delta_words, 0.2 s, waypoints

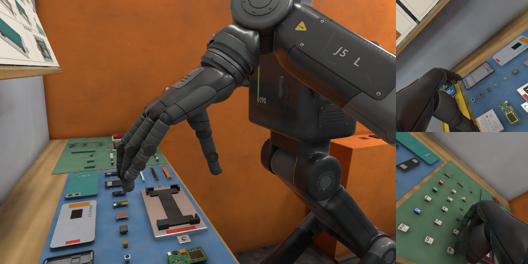R -206 290 959, -5 100 -1, -96 -5 -29, 4, tips 17 33 106, 18 61 108, 6 43 74, -10 40 66, -22 39 59. L -28 129 324, 0 100 0, 95 0 30, 96, tips 15 12 123, 21 -106 124, 4 -106 125, -13 -107 122, -28 -104 102. Base. Camera 316, 1 23 97, 100 -3 0

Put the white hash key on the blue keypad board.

R down 1 close 1t500500500i500500500m500500500r500500500l500500499 L right 0 tipaway 0 B500500500
